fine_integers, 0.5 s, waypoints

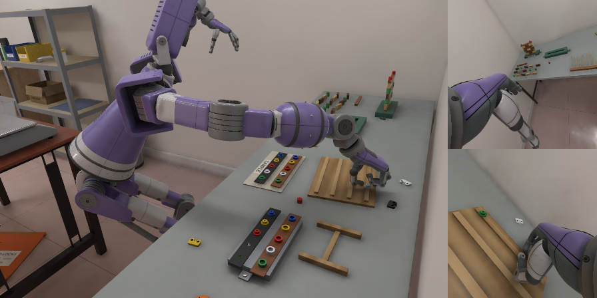R 683 -439 15, 0 0 -100, 97 -25 0, 12, tips 18 28 106, 17 66 107, 6 43 74, -10 40 66. L 391 349 309, 0 0 -100, -100 0 0, 96, tips 15 12 123, 21 -106 124, 4 -106 125, -13 -107 122. Camera 202 -1178 541, 9 90 -43, 99 -13 -6
68314,-43939,1471,-24797,-19249,14,1157,1760,2804,10613,1745,6578,10736,629,4345,7425,-964,4045,6565,39080,34906,30909,22214,-22211,-1,9600,1503,1200,12308,2110,-10567,12423,396,-10621,12530,-1255,-10690,12154

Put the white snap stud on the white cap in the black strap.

68311,-43942,1171,-24801,-19246,2,598,1760,3304,10613,1845,6177,10736,623,4352,7376,-963,3976,6565,39112,34856,30910,22206,-22220,-1,9600,1503,1200,12308,2110,-10567,12423,396,-10621,12530,-1254,-10690,12154
